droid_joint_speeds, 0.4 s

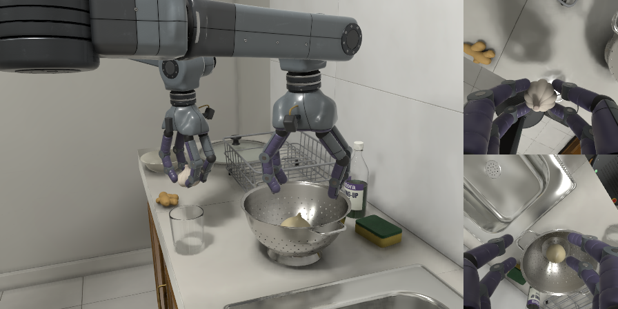R joints 93 33 -102 55 -82 80 61, 766 -212 218, 5 1 -100, -77 64 -3, 88, tips 22 -54 176, 22 53 176, -22 53 176, -22 -53 176. L joints 84 38 -95 88 -94 81 -9, 594 80 150, 0 0 -100, 50 -86 0, 33, tips 22 26 175, 22 -26 175, -22 -26 175, -22 26 175. Torso joints 743. Camera 425 -915 535, 26 91 -32, 96 -28 -3

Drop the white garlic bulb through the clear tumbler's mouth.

[0.00, -0.01, 0.00, 0.00, 0.00, 0.00, 0.00, 0.42, 0.000, 0.000, 0.000, 0.000, 0.000, 0.000, 0.000, 0.000, 0.000, 0.000, 0.000, 0.000, 0.01, -0.32, -0.01, -0.03, 0.00, 0.02, 0.29, 0.87, 0.000, 0.000, 0.000, 0.000, 0.000, 0.000, 0.000, 0.000, 0.000, 0.000, 0.000, 0.000, -0.001]
